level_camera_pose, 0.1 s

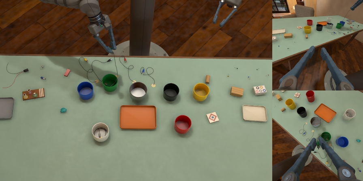R -78 1379 967, 37 86 -35, -68 -1 -74, 9. L 483 1479 1219, -50 42 -76, -82 5 57, 23. Camera 2422, 3 88 47, 100 -3 0
R481845492537586465432499426009 L621870555450542424418505557023

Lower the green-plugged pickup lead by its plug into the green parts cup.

R468850494538586465432500426007
